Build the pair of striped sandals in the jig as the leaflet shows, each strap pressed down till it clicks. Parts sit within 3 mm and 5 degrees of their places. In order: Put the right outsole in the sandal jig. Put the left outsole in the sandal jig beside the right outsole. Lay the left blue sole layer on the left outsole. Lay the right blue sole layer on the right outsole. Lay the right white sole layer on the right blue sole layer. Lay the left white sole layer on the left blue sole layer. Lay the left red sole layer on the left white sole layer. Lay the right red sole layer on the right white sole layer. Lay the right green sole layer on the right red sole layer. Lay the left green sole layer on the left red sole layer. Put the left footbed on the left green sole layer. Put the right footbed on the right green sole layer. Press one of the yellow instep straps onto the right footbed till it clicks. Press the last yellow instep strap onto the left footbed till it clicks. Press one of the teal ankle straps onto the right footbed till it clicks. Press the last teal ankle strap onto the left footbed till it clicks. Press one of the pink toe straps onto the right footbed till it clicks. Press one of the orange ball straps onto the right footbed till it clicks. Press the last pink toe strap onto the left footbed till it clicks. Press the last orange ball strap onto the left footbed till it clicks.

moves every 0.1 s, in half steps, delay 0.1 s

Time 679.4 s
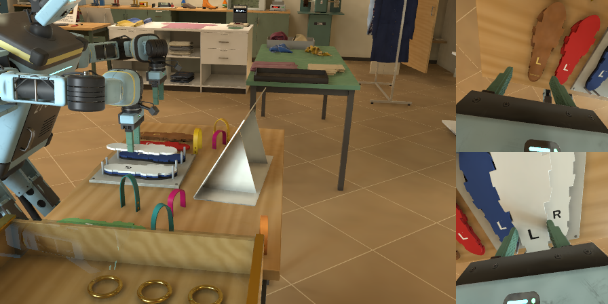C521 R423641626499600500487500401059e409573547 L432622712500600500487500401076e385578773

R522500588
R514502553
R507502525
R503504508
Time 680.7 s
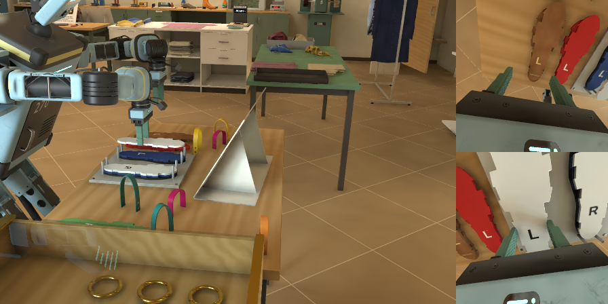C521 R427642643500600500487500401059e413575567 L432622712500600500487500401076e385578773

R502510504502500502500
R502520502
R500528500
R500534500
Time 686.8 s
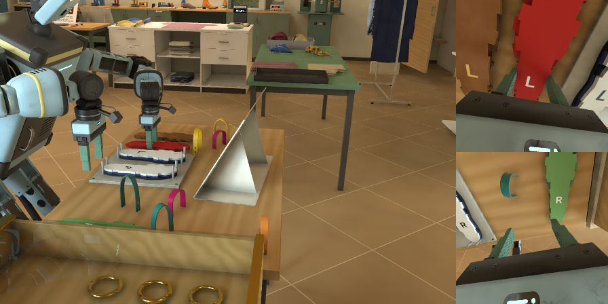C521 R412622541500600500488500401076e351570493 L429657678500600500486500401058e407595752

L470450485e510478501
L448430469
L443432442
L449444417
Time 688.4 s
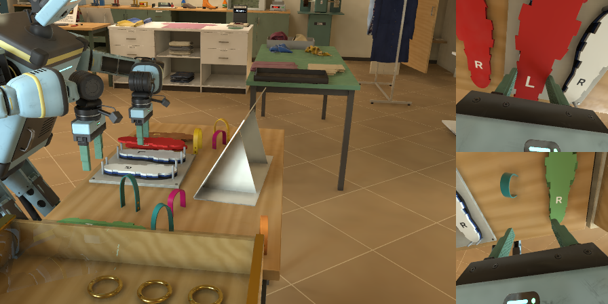C521 R412622541500600500488500401076e351570493 L427640642500600500486500401058e425592719

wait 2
L500500502
L500500504
L498504504500498502500
L498510504
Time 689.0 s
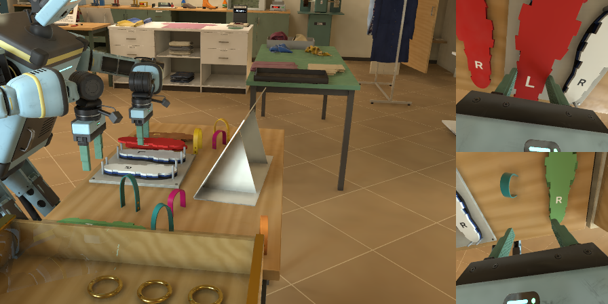C521 R412622541500600500488500401076e351570493 L427641643500600500486500401058e425592720

L500520504
L500526502
L500530500
L500532500
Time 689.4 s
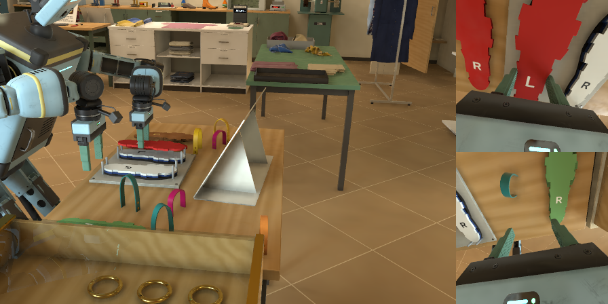C521 R412622541500600500488500401076e351570493 L427645643499600500487500401058e424594720

L500532500
L502524500
L500514500
L500506500
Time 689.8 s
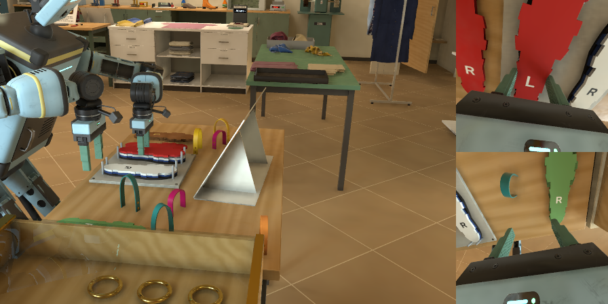C521 R412622541500600500488500401076e351570493 L427651643499600500487500401058e423597720

hold
R500500500
hold
hold
L500500500
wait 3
L500500500500500500518
hold
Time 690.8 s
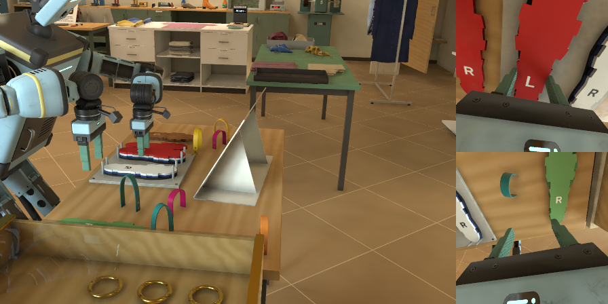C521 R411622541500600500488500401076e351570493 L427651643499600500487500401058e423598720

hold
hold
L500496500
L500486504
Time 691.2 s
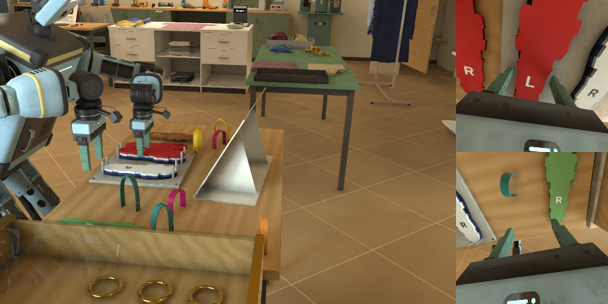C521 R411622541500600500488500401076e351570493 L427651643499600500487500401076e423598720

L500474516
L496464541
L494464571
L493480603500502498500
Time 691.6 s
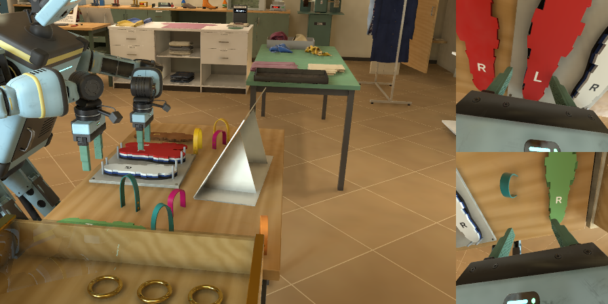C521 R412622541500600500488500401076e351570493 L427645649499600500487500401076e423595724

L491496620
L490500614500500500500e439478607
L494500589
L498500553500500500500
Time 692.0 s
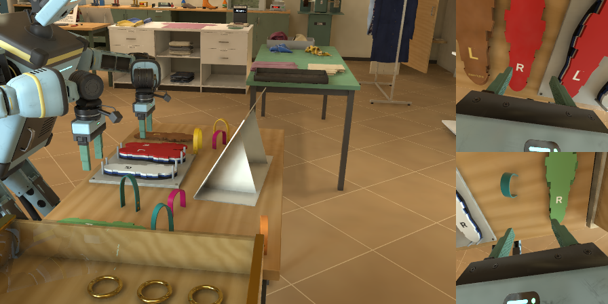C521 R411622541500600500488500401076e351570493 L425643674500600500487500401076e412591747

L498500522
L499500508
hold
L500500502
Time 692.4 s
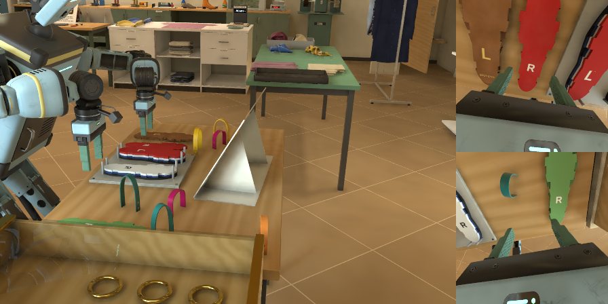C521 R411622541500600500488500401076e351570493 L424643678500600499486499401076e407590754

hold
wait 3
L504506500
L506516499
L504534500
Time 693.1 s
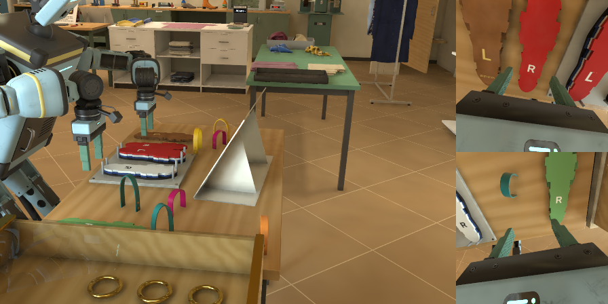C521 R411622541500600500488500401076e351570493 L425644679500600500487500401076e407590754

L502550500
L502558500
L500556500
L500540500
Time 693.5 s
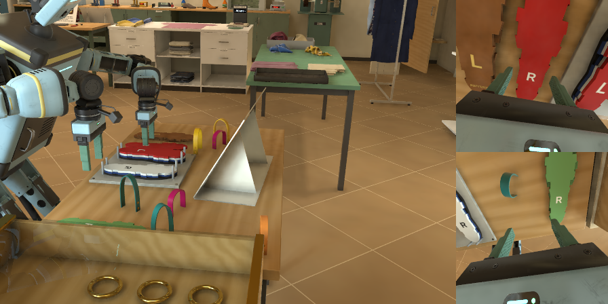C521 R411622541500600500488500401076e351570493 L426655678500600500486500401076e406594753

L500520500
L500506500
hold
L500502500500500500469
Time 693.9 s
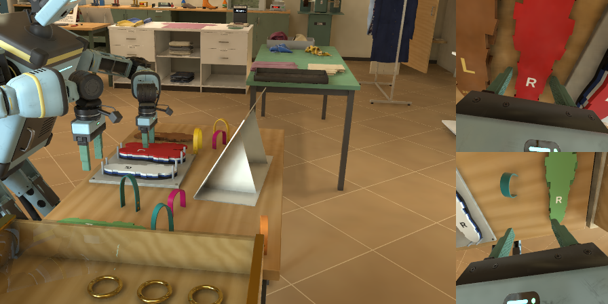C521 R411622541500600500488500401076e351570493 L426659679500600500486500401076e405597753

hold
hold
hold
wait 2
L498492498
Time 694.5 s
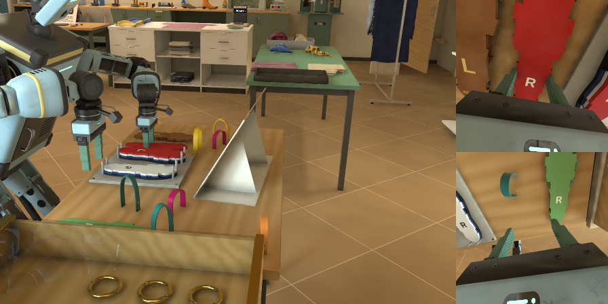C521 R411622541500600500488500401076e351570493 L426659679500600500486500401059e405597753

L495476494
L485444477
L471422455e535472468
L454426427
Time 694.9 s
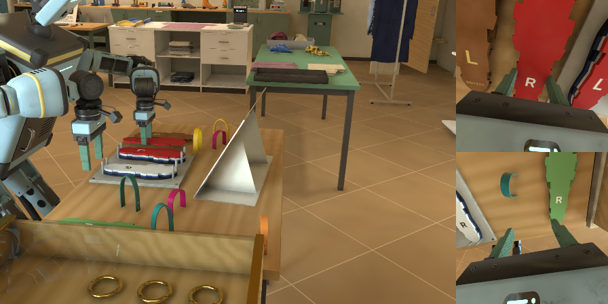C521 R411622541500600500488500401076e351570493 L423651675500600500487500401059e407595752

L445444401500500502500
L451470385
L467488379
L483498379e542506373
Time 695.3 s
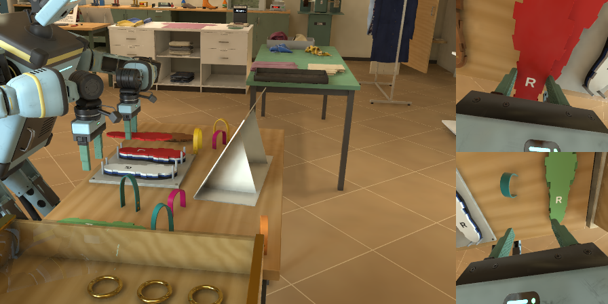C521 R411622541500600500488500401076e351570493 L413641653500600500487500401059e419594733

L497500376498500500500e531500374
L514500374e519500377
L531500374e509496382
L542500385
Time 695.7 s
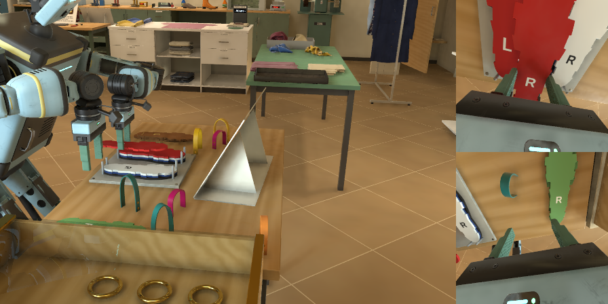C521 R411622541500600500488500401076e351570493 L413640626500600501487500401059e427594705

L546500402
L533500436
L521502468
L511506489
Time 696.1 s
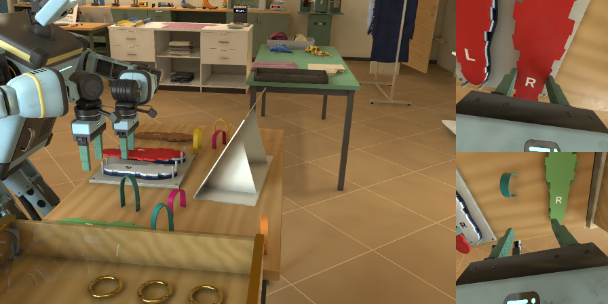C521 R412622541500600500488500401076e351570493 L421640608500600500487500401059e426593685

L506508497
hold
L500502502
hold
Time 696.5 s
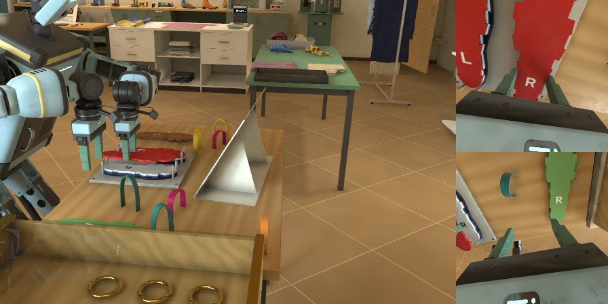C521 R412622541500600500488500401076e351570493 L422641607500600500487500401059e426593684

hold
hold
L502500498
L504502496
L504508496
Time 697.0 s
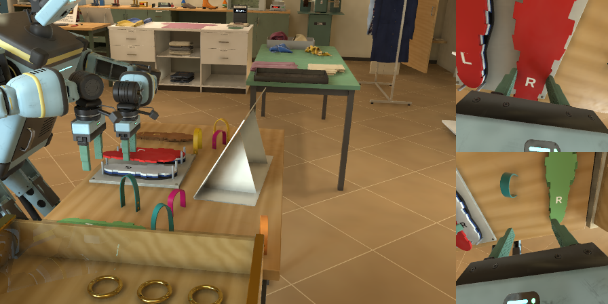C521 R411622541500600500488500401076e351570493 L422642607500600500487500401059e426593684

L502516498
L502526498
L502534500
L500534500
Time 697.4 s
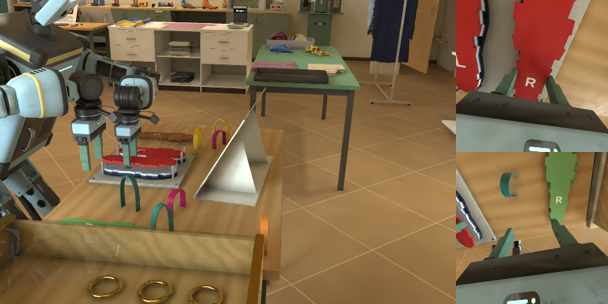C521 R411622541500600500488500401076e351570493 L423646606500600500487500401059e425595683

L500530500
L500518500
L500510500
hold
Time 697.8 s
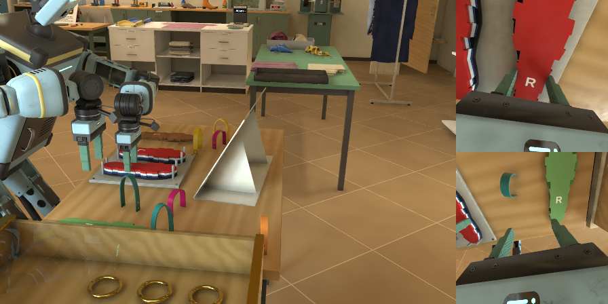C521 R411622541500600500488500401076e351570493 L423651606501600500487500401059e424598684

hold
L500500500
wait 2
L500500500500500500500
R500500496 L500500500500500500517
R501500488
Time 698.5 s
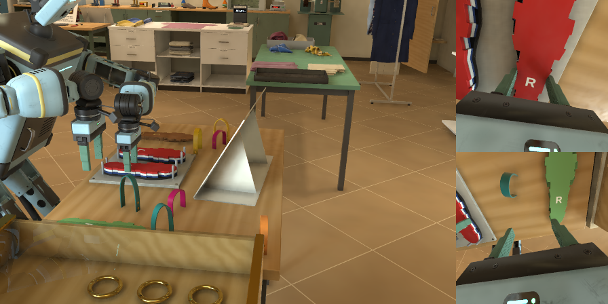C521 R411622541500600500488500401076e351570493 L423651606501600500486500401059e424598684

R501502470500506500500 L500498500
R501506437500512498500 L500492502
R503518413500516498500 L501474510500498502500
R502546411500516500500 L501440530
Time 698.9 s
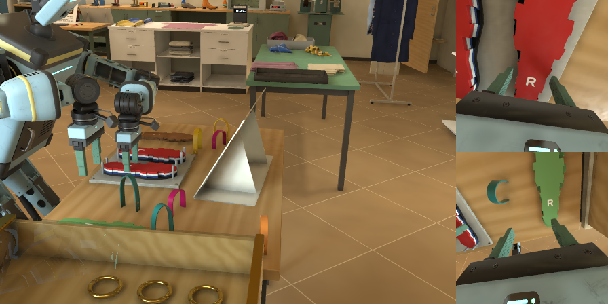C521 R412623531501600500482500402076e346571492 L423650607500600500487500401076e424598684

R504572425500514500500 L506410558
R503582455 L510396593e519442586
R502574480 L513400619e516420613
R501548494500502500500 L512426631e502438627
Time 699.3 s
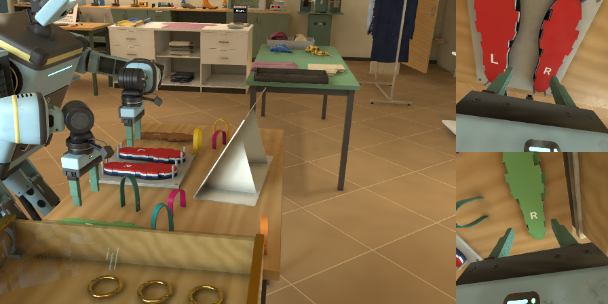C521 R412639517500600500474500403076e340575491 L424630622500600499487500401076e428590696

R500522500 L513458635e484472630
L512482633e470492632
L513496635e458498629
L511502638e444500629
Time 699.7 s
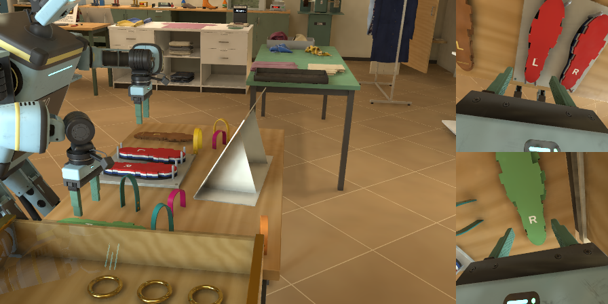C521 R412643517500600500474500404076e340576491 L427622651500600499487499401076e425581724

R500500500 L511502638e431498626
L513500635
L513502635502500500500
L512502633
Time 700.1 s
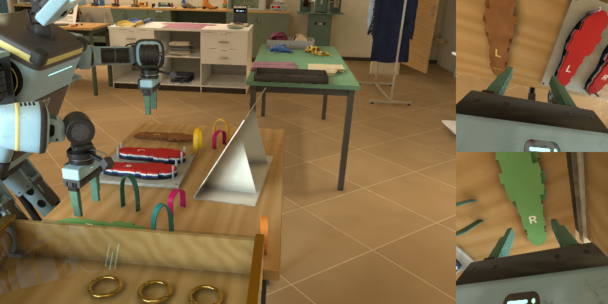C521 R412644517500600500474500404076e340576491 L430622681499600499487499401076e410581751

L512500627
L510500614
R500500500 L508500588
L504500552
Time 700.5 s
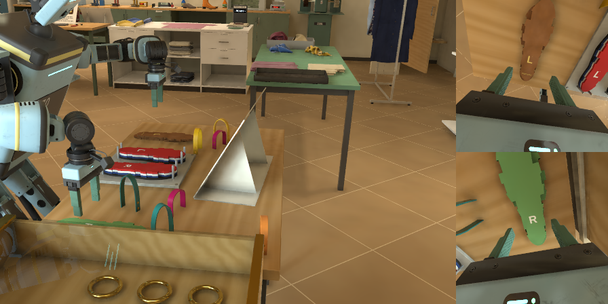C521 R412643517500600500474500404076e340576491 L432623707499600499487499401076e391579769

L502500522
L503500508
hold
L500500502
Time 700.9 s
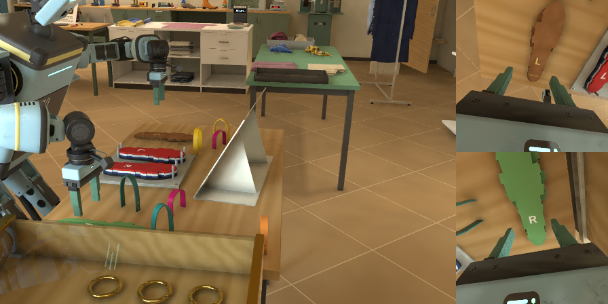C521 R412643517500600500474500404076e340576491 L433623712499600500487499401076e386579772

hold
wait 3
R504506498
R508514497498500500500
R508530497
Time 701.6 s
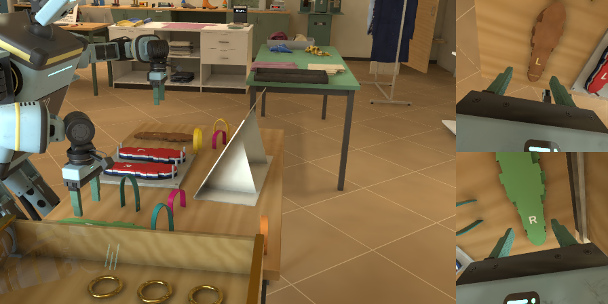C521 R412644517500600500474500404076e340576491 L433623712499600500487500401076e386579772

R504546498
R502554498
R502552498
R502536500
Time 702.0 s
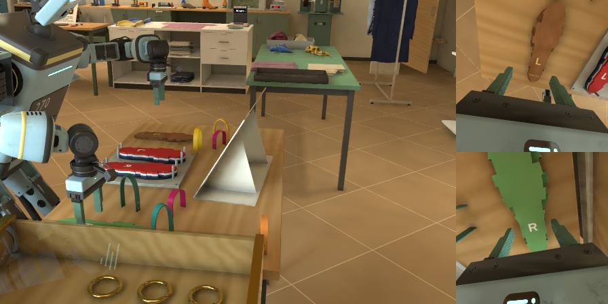C521 R413653516500600500474500404076e343578491 L433623712499600500487500401076e386579772

R500518500
R500508500
R500502500
hold
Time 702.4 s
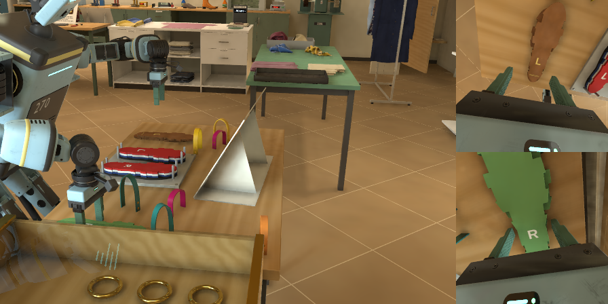C521 R414658516500600500474500404076e344579492 L433623712499600500487500401076e386579772

R500500500500500500469
hold
hold
hold
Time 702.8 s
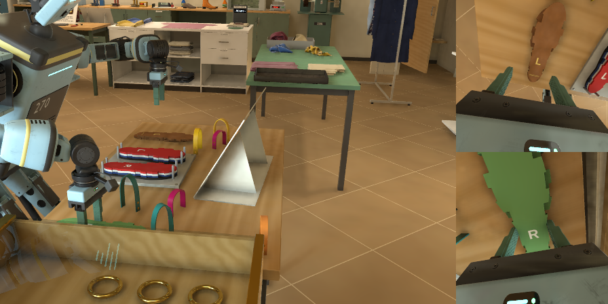C521 R414658516500600500474500404059e344579492 L433623712499600500487500401076e386579772

hold
hold
R500490500
R500476504
R500446522e498482498
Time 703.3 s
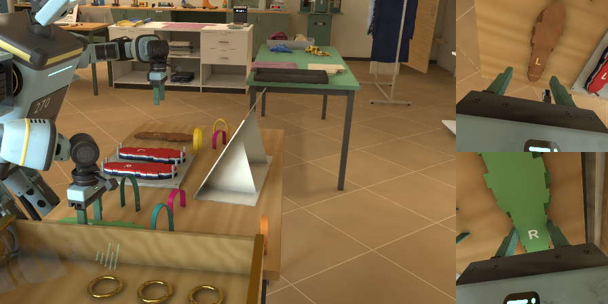C521 R414657516500600500474500403059e344579492 L433623712499600500487500401076e386579772

R503414546500498500500
R507388580500496500500
R510380610500496500500
R512396625500494502500
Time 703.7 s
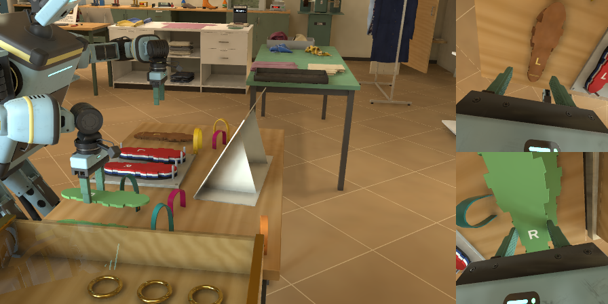C521 R415637529501600500475500403059e346575492 L433622712499600500487500401076e386579772

R511422634500494502500e594468530
R513456635500494502500e605468541 Le496492502
R513482635500494502500e609476555
R513496635502494500500e605484563
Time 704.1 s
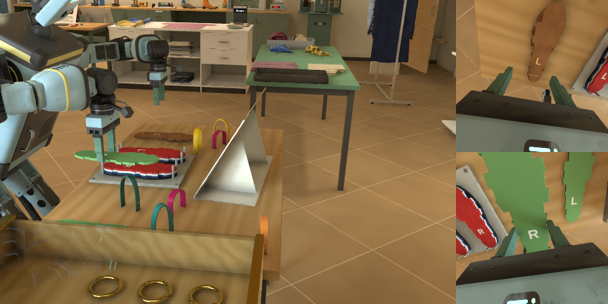C521 R418622558500600499479499402059e365568498 L433622712499600500487500401076e386578772

R513502635502494500500e605488575
R515502635500494500500
R514506631500494500500
R513528617
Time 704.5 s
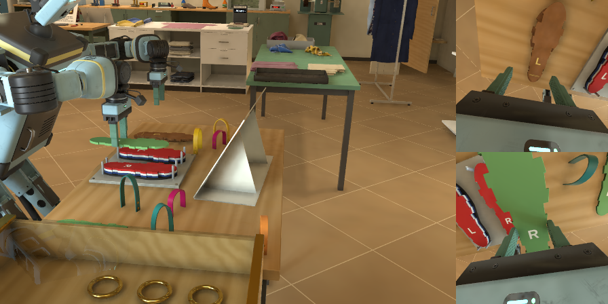C521 R421622588500600499484499401059e388565515 L433623712499600500487500401076e386578772

R511552599502496500500e561520580
R507574564
R505582532
R503562510
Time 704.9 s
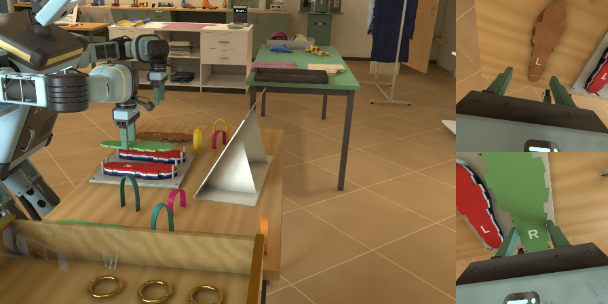C521 R422635607499600499486499401059e402570532 L433623712499600500487500401076e386578772

R500534500
R500514500
R500506500
hold
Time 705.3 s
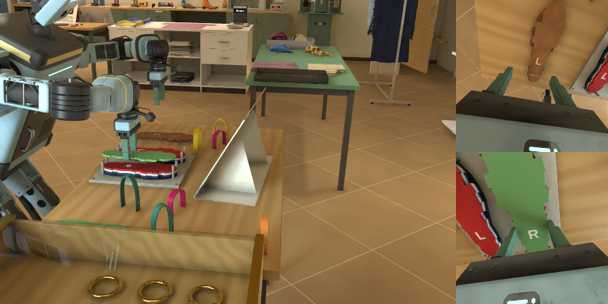C521 R423642608500600500486500401059e403575533 L433623712499600500487500401076e386578772

R502502498
hold
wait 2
R500500498
R500502496500498500500
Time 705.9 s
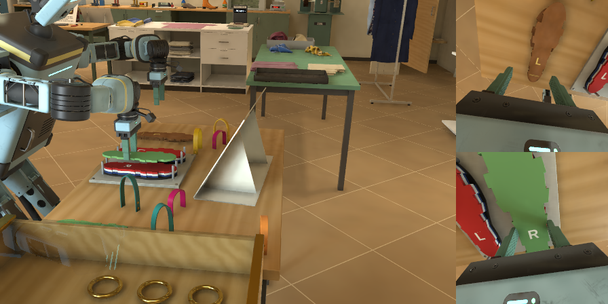C521 R423642607500600500486500401059e403575533 L433623712499600500487500401076e386578772

R502506496
R502512496
R502522496
R500530498
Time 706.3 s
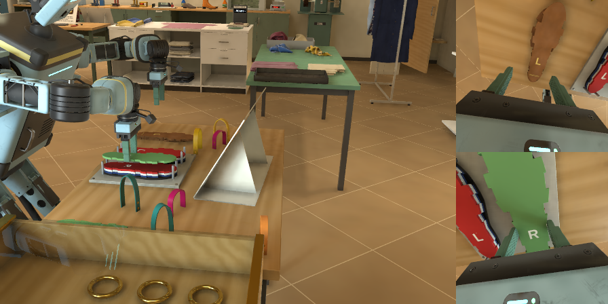C521 R423644606500600500487500401059e403576533 L433623712499600500487500401076e385578772

R500530500
R500526500
R500516500
R500508500
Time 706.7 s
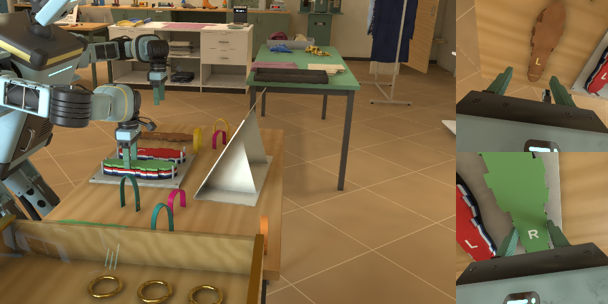C521 R423650606500600500487500401059e403580533 L433623712499600500487500401076e386578772

hold
hold
R500500500500500500500
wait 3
R500500500500500500517
